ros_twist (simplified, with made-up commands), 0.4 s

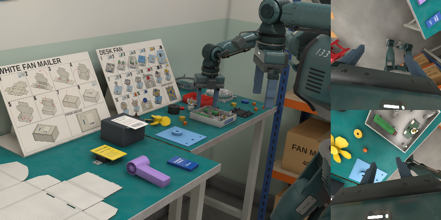R 364 -400 98, 0 -1 -100, -99 -14 1, 53. L 329 256 345, 0 0 -100, 0 -100 0, 110. Base. Camera 639 1371 679, -6 -94 -33, -100 4 8

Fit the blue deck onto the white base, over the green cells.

right_twist: {linear: {x: 0.181, y: 0.143, z: -0.084}, angular: {x: -0.01, y: 0.00, z: -1.37}}
right_gripper: {position: 0.055}
left_twist: {linear: {x: 0.000, y: 0.000, z: 0.000}, angular: {x: 0.00, y: 0.00, z: 0.00}}
left_gripper: {position: 0.110}
cmd_vel: {linear: {x: 0.000, y: 0.000}, angular: {z: 0.000}}
